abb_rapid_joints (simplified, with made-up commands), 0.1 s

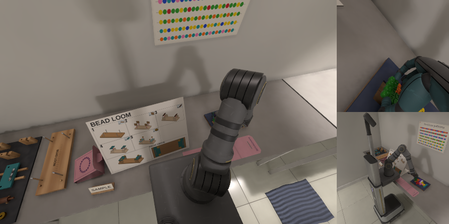R joints 30 33 -27 126 93 44 -138, 344 -238 34, 0 0 -100, 100 10 0, 22, tips 13 15 91, 15 62 91, 5 37 53. Torso joints 582. Base. Camera 10 140 724, 56 -14 -81, -25 -97 0
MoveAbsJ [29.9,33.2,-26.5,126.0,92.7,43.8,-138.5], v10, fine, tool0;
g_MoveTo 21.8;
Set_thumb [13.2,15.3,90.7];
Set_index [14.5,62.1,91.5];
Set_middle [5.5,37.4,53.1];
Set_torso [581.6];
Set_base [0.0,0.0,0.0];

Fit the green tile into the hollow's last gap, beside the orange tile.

MoveAbsJ [30.1,33.8,-26.1,126.3,94.6,43.4,-139.4], v30, fine, tool0;
g_MoveTo 6.5;
Set_thumb [14.2,22.5,88.6];
Set_index [15.6,53.1,88.5];
Set_middle [5.5,37.4,53.0];
